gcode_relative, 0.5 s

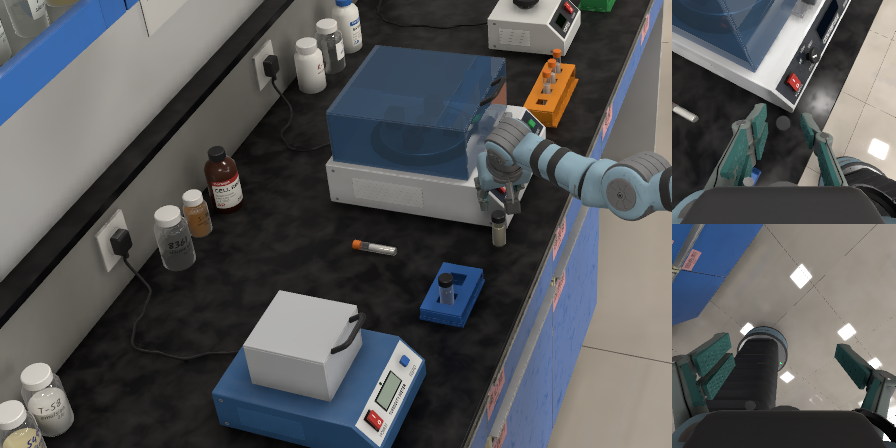R 553 -212 208, 0 0 -100, 0 -100 0, 120. L 626 380 121, 52 -17 -84, -29 -96 1, 44. Camera -807 1111 1329, 76 -22 -61, -37 -92 -12

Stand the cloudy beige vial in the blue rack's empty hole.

T2 G91 G1 X2.7 Y-0.5 Z0.1 A0.1 B0.0 C-0.3 S43.6
